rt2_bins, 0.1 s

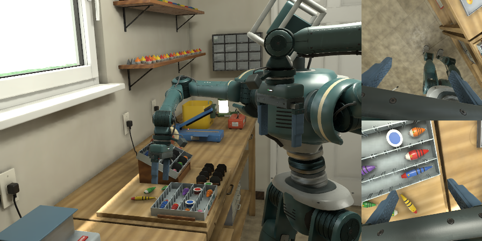R 444 -213 126, 18 17 -97, 63 73 25, 95. L 314 274 375, 0 0 -100, 0 -100 0, 110. Base. Camera 831 946 603, -37 -90 -22, -92 39 -5

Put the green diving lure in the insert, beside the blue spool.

0 128 107 130 115 131 114 88 128 128 128 128 128 128 0 128 128 128
